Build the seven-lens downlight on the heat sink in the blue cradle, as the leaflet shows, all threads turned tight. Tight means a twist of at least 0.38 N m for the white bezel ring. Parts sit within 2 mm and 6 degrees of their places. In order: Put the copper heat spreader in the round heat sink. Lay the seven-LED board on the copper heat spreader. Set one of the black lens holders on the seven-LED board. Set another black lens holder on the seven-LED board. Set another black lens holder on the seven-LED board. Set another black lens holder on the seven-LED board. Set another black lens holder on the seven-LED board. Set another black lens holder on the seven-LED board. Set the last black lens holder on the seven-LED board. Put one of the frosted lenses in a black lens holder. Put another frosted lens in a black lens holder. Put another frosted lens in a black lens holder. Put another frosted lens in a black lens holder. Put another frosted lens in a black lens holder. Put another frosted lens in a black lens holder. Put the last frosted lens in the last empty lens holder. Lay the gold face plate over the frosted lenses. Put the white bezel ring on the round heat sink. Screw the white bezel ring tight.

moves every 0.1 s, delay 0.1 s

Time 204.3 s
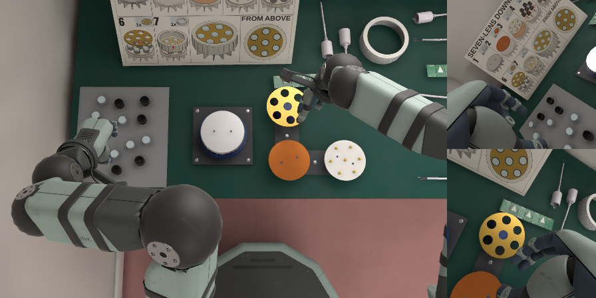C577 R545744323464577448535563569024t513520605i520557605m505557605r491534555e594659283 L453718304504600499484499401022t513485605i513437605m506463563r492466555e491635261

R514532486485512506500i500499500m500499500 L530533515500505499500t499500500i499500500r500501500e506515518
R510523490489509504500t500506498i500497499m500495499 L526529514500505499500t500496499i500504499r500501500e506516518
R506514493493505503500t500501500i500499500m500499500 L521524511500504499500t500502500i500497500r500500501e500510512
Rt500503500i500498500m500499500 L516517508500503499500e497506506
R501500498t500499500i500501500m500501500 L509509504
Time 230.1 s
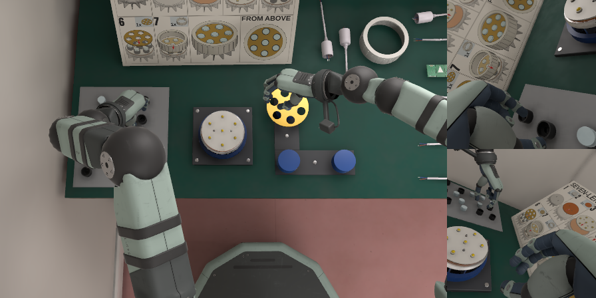C577 R529745333467593483419481555017t512525604i520555605m505555605r491534555e608668285 L453764333500600500451500413019t513483604i513438605m506463562r492466556e469667285

hold
hold
Le492497497
Le483492493
L500499499e478490490
Le475491488
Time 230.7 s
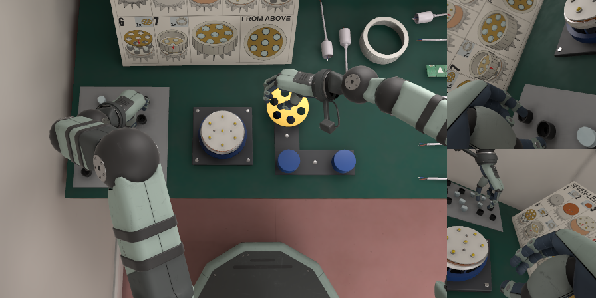C577 R529745333467593483418481555017t512525604i520555605m505555605r491534555e608667285 L453764333500600500451500413019t513483604i513438605m506463562r492466556e463663282

Le475493488
hold
hold
hold
L501508500
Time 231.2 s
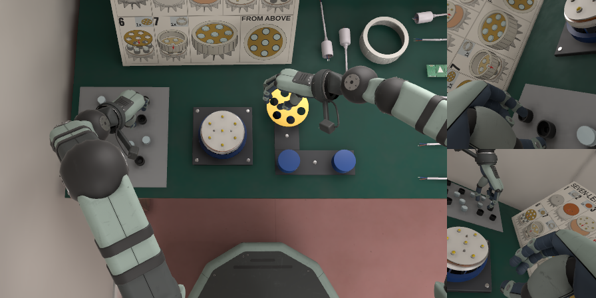C577 R529745333467593483418481555017t512525604i520555605m505555605r491534555e608668285 L453764333500600500451500413019t513483604i513438605m506463562r492466556e457661279

L501516500t500499500
L501519500t500495500i500503500
L501516500t500492500i500507500
L501509500t500489500i500510500
L501503499t500496500i500509500m500500501
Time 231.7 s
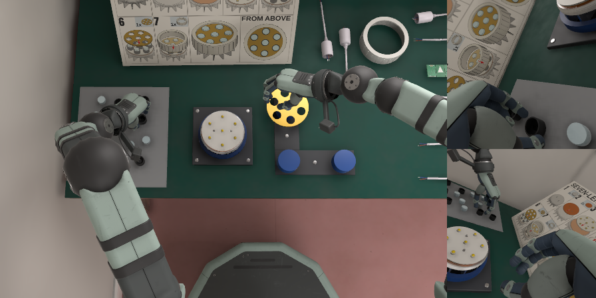C577 R529745333467593483418481555017t512525604i520555605m505555605r491534555e608668285 L453772333500600500451500413011t513477604i513443605m506463562r492466556e456668282

Lt500501500i500499500
Lt500497499i500502499m500500499r500500498
Lm500500497
L500498499t501495499i501505499r500500497
L501490499m500500497
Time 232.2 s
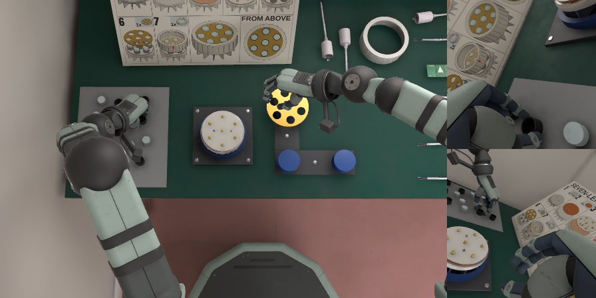C577 R529745333467593483418481555017t512525604i520555605m505555605r491534555e608668285 L453772333500600500451500413010t513476604i513444605m506463560r492466554e456668282

L504480499t500496499r500500498
L516474497m500500498r500499498
L530473495i500504499
L541476494
L548479493
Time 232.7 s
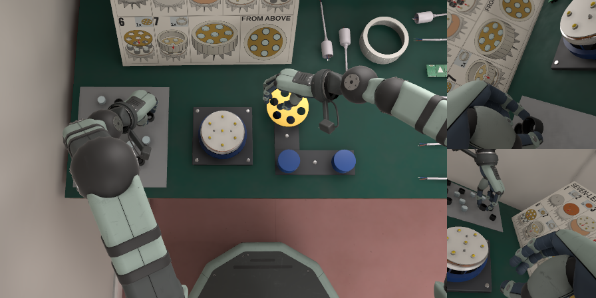C577 R529745333467593483418481555017t512525604i520555605m505555605r491534555e608668285 L464761332500600500451500413009t512476604i513445605m506463558r492465551e465656279

L550482492
L550483492
L547490492
L543498493
L533502494
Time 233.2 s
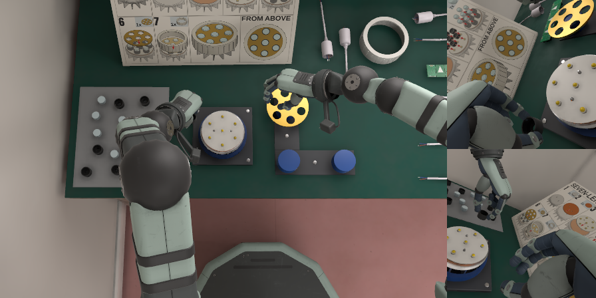C577 R529745333467593483418481555017t512525604i520555605m505555605r491534555e608668285 L489755328500600500451500413009t512476604i513445605m506463558r492465551e482648275

L522503496
L511503498
L504504499
L500503499
L500502499
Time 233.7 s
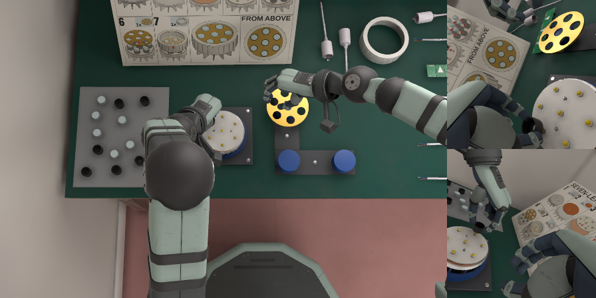C577 R529745333467593483418481555017t512525604i520555605m505555605r491534555e608668285 L495757327500600500451500413009t512476604i513445605m506463558r492465551e487648276

hold
L500500499
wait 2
L499502499
L499505499
L499506499
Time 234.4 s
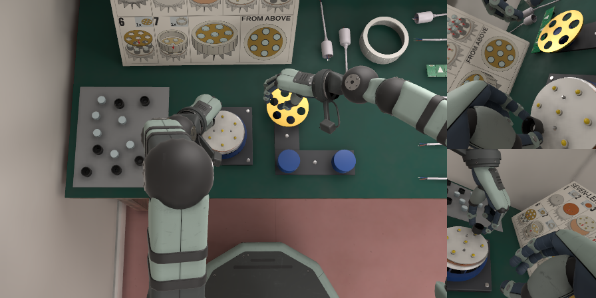C577 R529745333467593483418481555017t512525604i520555605m505555605r491534555e608668285 L495758327500600500451500413009t512476604i513445605m506463558r492465551e486649277

L500506499
L500504499
L500502499
L500501499
hold
